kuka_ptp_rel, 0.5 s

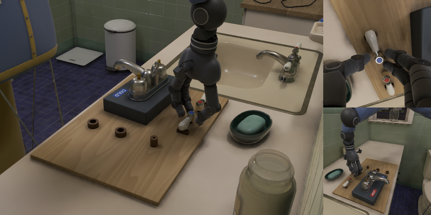R joints 115 13 -118 100 -62 25 14, 725 54 46, -8 3 -100, -95 31 8, 28, tips 0 -26 177, 15 25 178, -15 24 178. Torso joints 540. Camera 1051 -683 543, -42 74 -52, 86 51 3

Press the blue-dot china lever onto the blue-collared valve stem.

PTP_REL {A1 -0.09, A2 0.02, A3 0.00, A4 0.06, A5 0.02, A6 -0.12, A7 0.03}
GRIP(20.6)
SET_thumb({thumb_x 0.0, thumb_y 4.6, thumb_z 0.0})
SET_index({index_x 0.0, index_y -3.3, index_z 0.0})
SET_middle({middle_x 0.0, middle_y -4.3, middle_z 0.0})
